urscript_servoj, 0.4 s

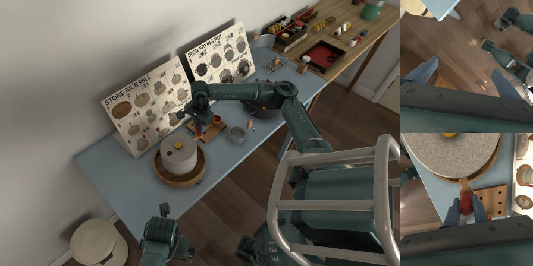R joints 92 57 -89 87 -89 93 139, 503 -347 168, 0 0 -100, 94 -33 0, 24. L joints 125 42 -111 121 -67 81 0, 360 147 233, 0 1 -100, -95 -30 0, 110. Torso joints 427. Base. Camera 214 267 1032, 25 -55 -80, -90 -44 1
servoj([1.6128, 1.0000, -1.5528, 1.5248, -1.5527, 1.6304, 2.4312]) # right
rq_move(199) # right
servoj([2.1819, 0.7320, -1.9447, 2.1205, -1.1616, 1.4050, 0.0063]) # left
rq_move(0) # left
set_torso([0.427])
set_base([0.000, 0.000, 0.0000])

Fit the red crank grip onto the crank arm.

rq_move(96) # right
set_base([0.000, 0.000, 0.0001])
